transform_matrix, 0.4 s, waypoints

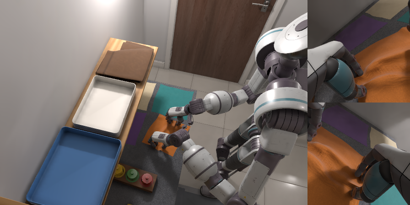R 447 -29 21, 1 0 -100, 98 -18 1, 29, tips 21 28 154, 30 79 154, 6 76 154. L 504 156 21, 1 0 -100, -98 17 -1, 30, tips 21 -27 154, 30 -75 155, 6 -80 155. Base. Camera 420 898 1522, 10 -57 -82, -97 -23 4
right matrix: 0.177 0.984 0.009 0.447 0.984 -0.177 0.004 -0.029 0.005 0.008 -1.000 0.021; gripper: 0.029; thumb: 0.021 0.028 0.154; index: 0.030 0.079 0.154; middle: 0.006 0.076 0.154
left matrix: -0.174 -0.985 0.013 0.504 -0.985 0.174 -0.002 0.156 -0.001 -0.013 -1.000 0.021; gripper: 0.030; thumb: 0.021 -0.027 0.154; index: 0.030 -0.075 0.155; middle: 0.006 -0.080 0.155
base: 0.000 0.000 0.000

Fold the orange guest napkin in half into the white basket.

right matrix: 0.178 0.984 0.018 0.449 0.984 -0.178 -0.001 -0.029 0.002 0.018 -1.000 0.017; gripper: 0.013; thumb: 0.022 0.037 0.154; index: 0.030 0.072 0.154; middle: 0.006 0.067 0.154
left matrix: -0.173 -0.985 0.021 0.506 -0.985 0.173 -0.002 0.156 -0.002 -0.021 -1.000 0.017; gripper: 0.011; thumb: 0.021 -0.038 0.153; index: 0.030 -0.067 0.155; middle: 0.006 -0.072 0.154
